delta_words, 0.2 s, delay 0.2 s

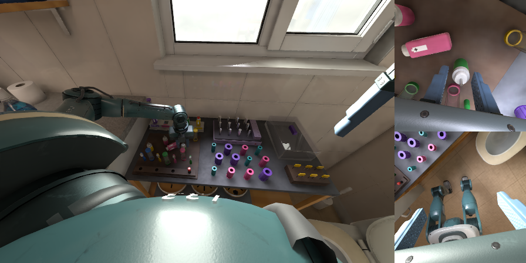R 267 136 105, 0 100 0, 85 0 -53, 110. L -75 554 423, 0 100 0, 99 0 10, 37. Base. Head 32 47. Camera 604, 0 73 68, 100 0 0

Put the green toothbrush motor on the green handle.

R right 0 L down 17 tipaway 0 B500500500
